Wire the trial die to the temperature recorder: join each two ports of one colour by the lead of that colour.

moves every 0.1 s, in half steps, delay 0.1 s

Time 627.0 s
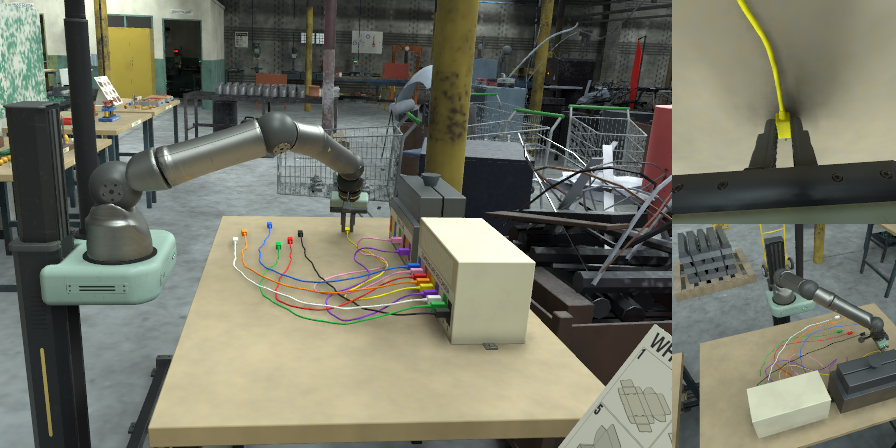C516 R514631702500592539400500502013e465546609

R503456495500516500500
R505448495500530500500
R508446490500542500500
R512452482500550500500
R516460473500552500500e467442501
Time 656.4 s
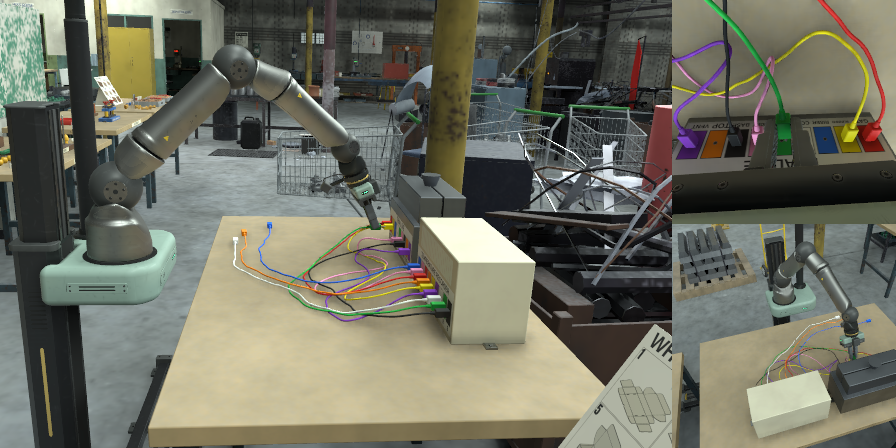C516 R534616650539592505489500599013e444514613

R516524500
R506512500
hold
R500500500
hold
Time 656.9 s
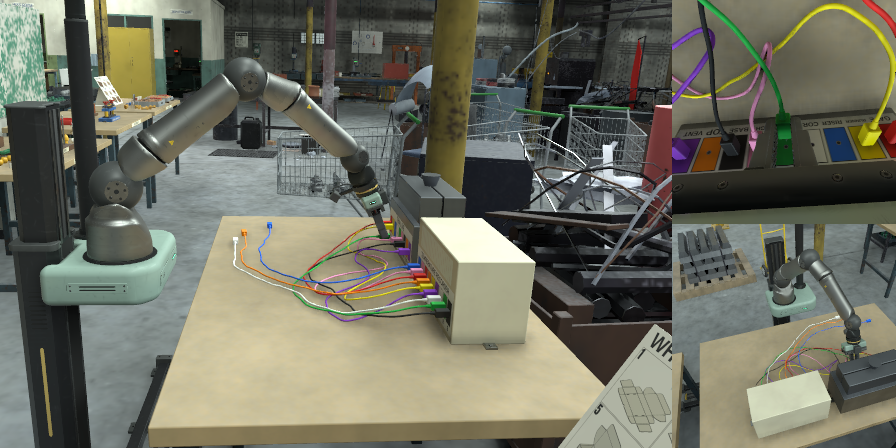C516 R537620650539592504492500600013e447517614

hold
R506500500
R515500500499502502500
R516500500
R515500500
R515500502
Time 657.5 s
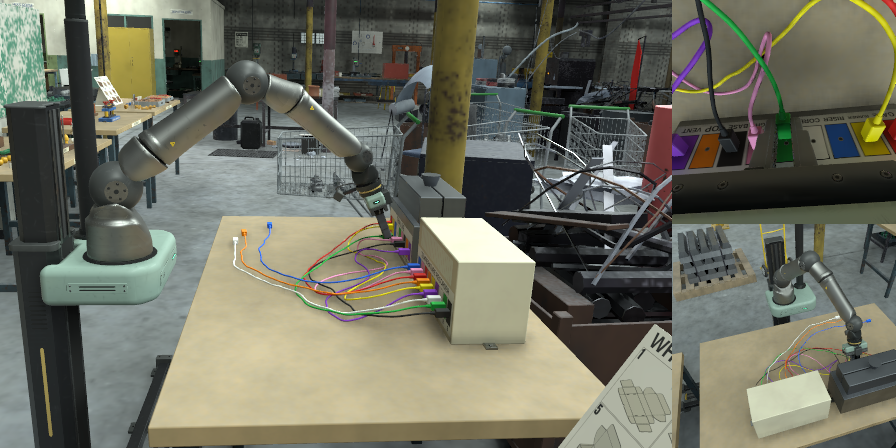C516 R540620650538592503493500600013e449519614

R517500502
R517500502
R521500501
R523500502
R525500502
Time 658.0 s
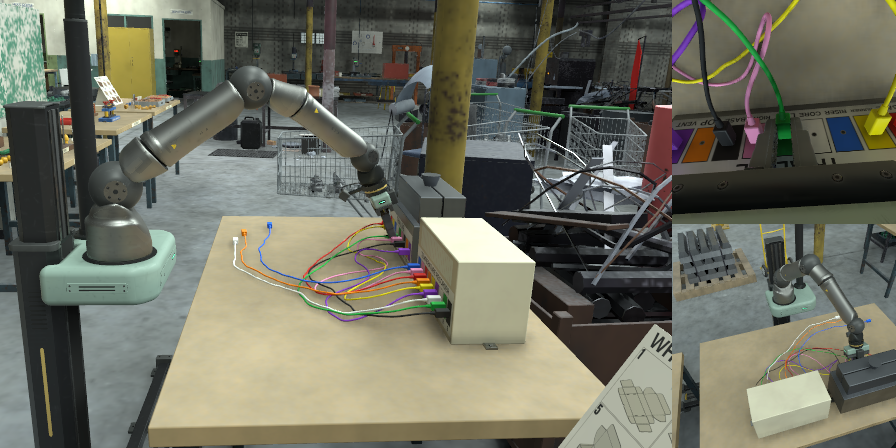C516 R543620650537593502493500600013e451522614

R523500502
hold
hold
R506500500
R500500500e496492493
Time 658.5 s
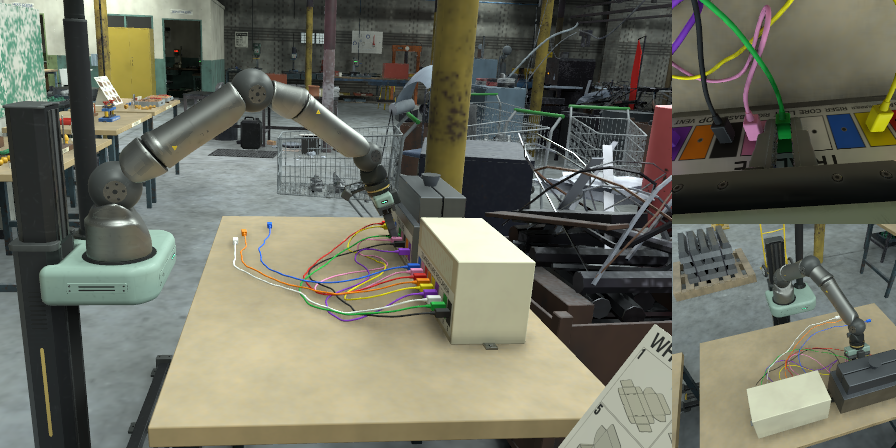C516 R544620650537593503493500600013e451523614

R498500499
R498500499
hold
hold
R498500499500500500510
R498500499500500500509
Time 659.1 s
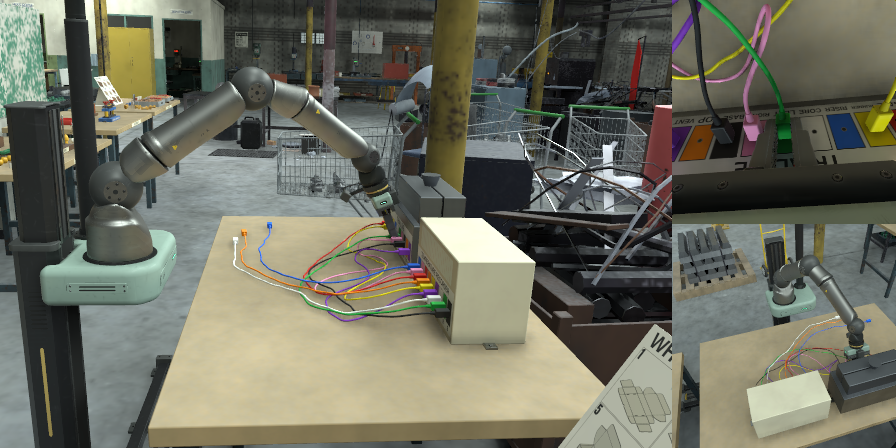C516 R544620650538592503492500600015e451522613

hold
hold
R498494501
R494482502
R485466504500496500505
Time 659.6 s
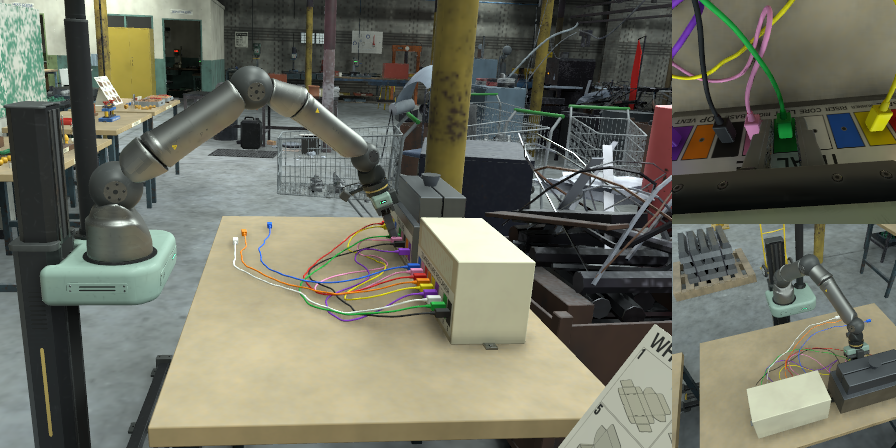C516 R544618650538592503492500600022e450521613

R467450509500492500500
R446450523500484500500
R425468543500468500500
R414486556500458500500
R410492559500454500500
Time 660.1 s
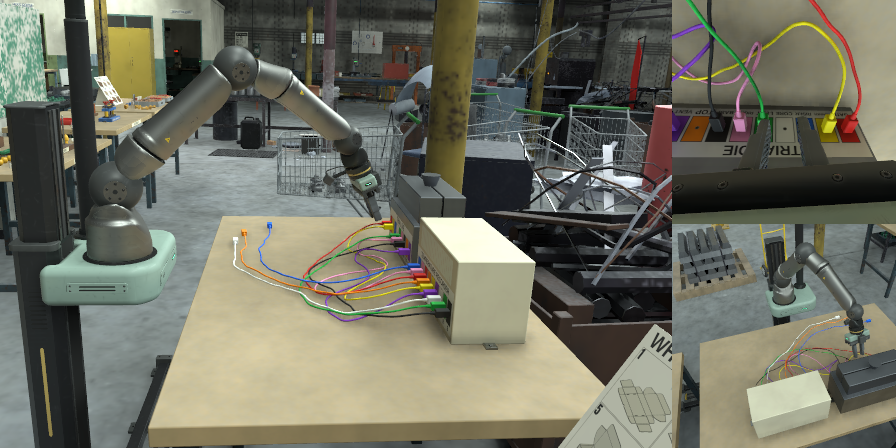C516 R527609659537592512470500595027e440509610

R411494563501454502500
R413498563501454502500
R413500563500452500500
R413502563500452500500
R413502563500454500500
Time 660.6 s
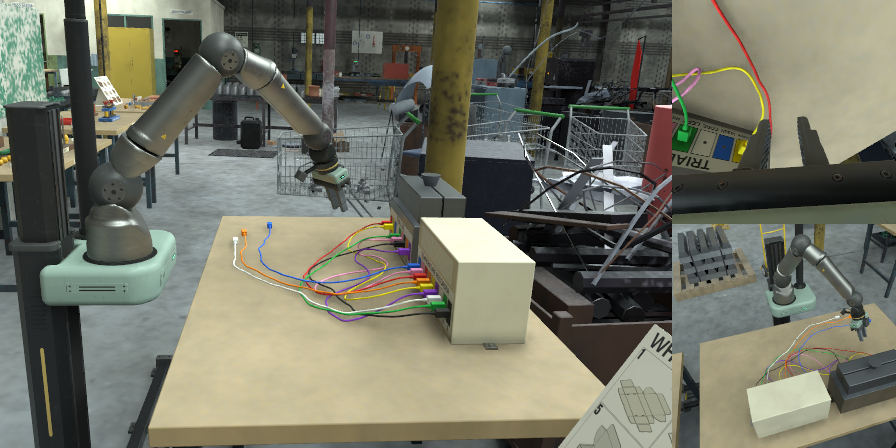C516 R502608677528592527431500572027e434503607

R413504563500454500500
R413506563500454500500
R413508563501454502500
R413512561501452502500
R413516561500452500500
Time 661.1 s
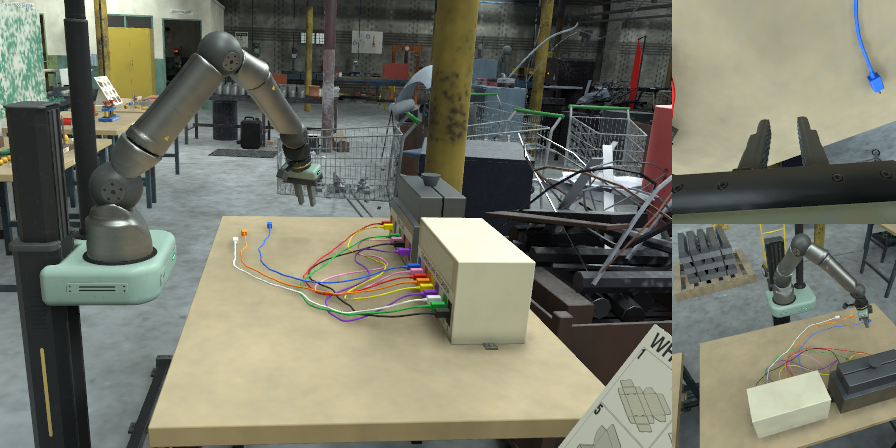C516 R478610694514592536406500534027e435504607

R415522560500454500500
R419532555501458502500
R430534548501466502500
R439530541500476500500
R454524531500488500500
